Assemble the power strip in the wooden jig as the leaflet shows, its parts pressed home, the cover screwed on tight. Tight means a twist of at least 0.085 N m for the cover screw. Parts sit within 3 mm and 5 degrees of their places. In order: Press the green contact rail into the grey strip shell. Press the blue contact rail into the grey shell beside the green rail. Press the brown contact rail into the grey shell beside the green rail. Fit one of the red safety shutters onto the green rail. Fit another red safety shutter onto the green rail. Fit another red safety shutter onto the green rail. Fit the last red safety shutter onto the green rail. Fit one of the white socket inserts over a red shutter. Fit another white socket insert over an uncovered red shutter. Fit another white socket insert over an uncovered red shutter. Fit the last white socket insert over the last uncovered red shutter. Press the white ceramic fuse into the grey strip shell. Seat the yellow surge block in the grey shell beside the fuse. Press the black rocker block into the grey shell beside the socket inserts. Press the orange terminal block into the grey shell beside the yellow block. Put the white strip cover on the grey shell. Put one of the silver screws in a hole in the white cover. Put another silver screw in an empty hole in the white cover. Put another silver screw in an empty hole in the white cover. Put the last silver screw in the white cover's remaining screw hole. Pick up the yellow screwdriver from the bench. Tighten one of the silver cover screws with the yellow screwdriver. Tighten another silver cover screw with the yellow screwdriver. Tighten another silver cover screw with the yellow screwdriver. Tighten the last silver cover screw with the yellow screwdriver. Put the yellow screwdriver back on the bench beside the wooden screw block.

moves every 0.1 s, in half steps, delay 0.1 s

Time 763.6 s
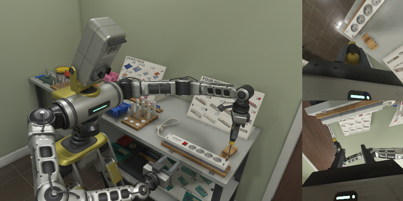C527 R533663435563500578422501563051e436641363 L605648464500600500518500598033e549607507

L500494498500412500500e499494496
L500498498500398500500
L500498500502396500500
L500500500502394500500
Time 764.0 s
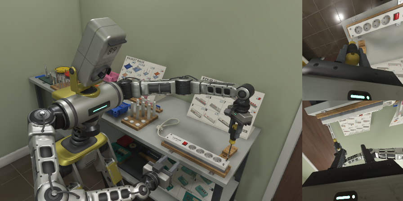C527 R533663435563500578422501563051e436641363 L605647464500600500449500586033e549607506

L502500500500394500500
L502500500500394500500
L500500500500394500500e500494500
L500500500500394500500
